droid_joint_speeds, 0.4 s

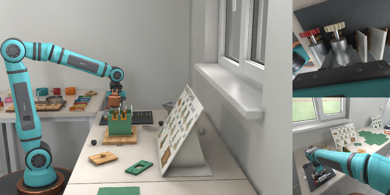R joints -33 -11 123 0 68 107, 446 248 33, 0 0 -100, 96 27 0, 38. Camera 1094 -1551 586, -25 94 -24, 97 25 -2

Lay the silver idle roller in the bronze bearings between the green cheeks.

[0.36, -0.05, -0.23, -0.01, 0.25, -0.32, 0.74]
